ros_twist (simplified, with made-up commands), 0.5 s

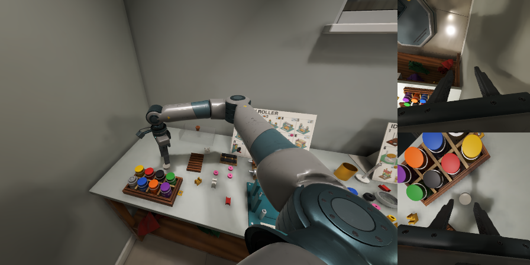R 632 -195 80, -1 0 -100, 100 -9 -1, 54. L 436 407 269, 23 -13 -96, 50 87 0, 58. Base. Head -36 36. Camera 126 -50 609, 65 -48 -59, -59 -81 0

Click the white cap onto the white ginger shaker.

right_twist: {linear: {x: 0.001, y: 0.000, z: -0.028}, angular: {x: 0.00, y: 0.00, z: 0.00}}
right_gripper: {position: 0.054}
left_twist: {linear: {x: 0.000, y: 0.000, z: 0.000}, angular: {x: 0.00, y: 0.00, z: 0.00}}
left_gripper: {position: 0.058}
cmd_vel: {linear: {x: 0.000, y: 0.000}, angular: {z: 0.000}}
head: {pan: 0.00, tilt: 0.00}
